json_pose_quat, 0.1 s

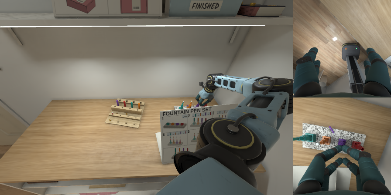R 236 -744 124, 11 -14 -98, -54 -84 6, 0, tips 19 -6 131, 19 6 131, -19 7 131, -19 -5 131. L 509 213 387, 0 0 -100, 0 -100 0, 112, tips 19 66 131, 19 -66 131, -19 -66 131, -19 66 131. Base. Head -46 41. Camera 111 -62 679, 52 -54 -66, -72 -70 0
{"right": {"position": [0.236, -0.744, 0.124], "rotation": [0.053, 0.957, -0.276, 0.074], "gripper": 0.000, "thumb": [0.019, -0.006, 0.131], "index": [0.019, 0.006, 0.131], "middle": [-0.019, 0.007, 0.131], "ring": [-0.019, -0.005, 0.131]}, "left": {"position": [0.509, 0.213, 0.387], "rotation": [0.000, -1.000, 0.000, 0.001], "gripper": 0.112, "thumb": [0.019, 0.066, 0.131], "index": [0.019, -0.066, 0.131], "middle": [-0.019, -0.066, 0.131], "ring": [-0.019, 0.066, 0.131]}, "base": [0.000, 0.000, 0.000], "head": [-0.799, 0.721]}

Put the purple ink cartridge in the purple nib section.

{"right": {"position": [0.236, -0.744, 0.138], "thumb": [0.019, -0.003, 0.130], "index": [0.019, 0.002, 0.129], "middle": [-0.019, 0.002, 0.129], "ring": [-0.019, 0.000, 0.129]}, "head": [-0.797, 0.721]}
